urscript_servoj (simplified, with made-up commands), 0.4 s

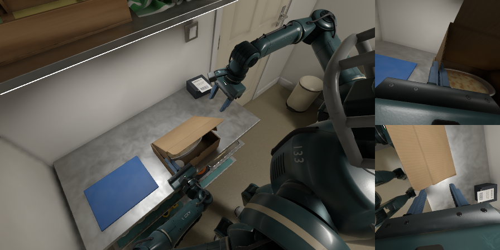R joints 113 34 -98 113 101 -74 -1, 422 -58 294, 20 20 -96, 97 -19 16, 58. L joints 60 52 -119 121 -52 -84 122, 449 197 116, 100 -7 -2, -7 -100 3, 1. Torso joints 471. Base. Camera 166 344 788, 43 -40 -81, -70 -71 -2
right: servoj([1.9783, 0.5979, -1.7104, 1.9805, 1.7555, -1.2890, -0.0234])
right: rq_move(120)
left: servoj([1.0410, 0.9110, -2.0847, 2.1046, -0.9086, -1.4679, 2.1314])
left: rq_move(252)
set_torso([0.471])
set_base([0.000, 0.000, 0.0000])

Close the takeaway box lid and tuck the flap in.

right: servoj([1.9602, 0.2025, -1.7264, 1.6876, 1.7922, -1.4360, -0.0113])
left: servoj([1.0440, 0.9132, -2.0846, 2.1096, -0.8989, -1.4613, 2.1289])
left: rq_move(247)
